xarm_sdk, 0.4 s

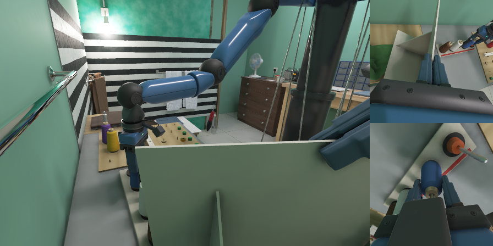R 654 -324 103, 0 -1 -100, -87 -50 1, 44. L 711 133 353, 41 -60 -69, -70 -69 18, 7. Base. Camera 937 132 443, -70 -62 -36, -67 74 2
right.set_servo_cartesian([653.8, -324.0, 103.5, 179.7, -0.2, -60.0])
right.set_gripper_position(395)
left.set_servo_cartesian([710.7, 132.8, 353.1, 165.0, -44.8, -34.9])
left.set_gripper_position(63)
base.move(0.0, 0.0, 0.0)

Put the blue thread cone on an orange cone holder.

right.set_servo_cartesian([653.7, -324.0, 103.2, 179.7, -0.3, -60.0])
right.set_gripper_position(522)
left.set_servo_cartesian([709.9, 133.0, 354.2, 165.1, -44.8, -34.9])
left.set_gripper_position(0)
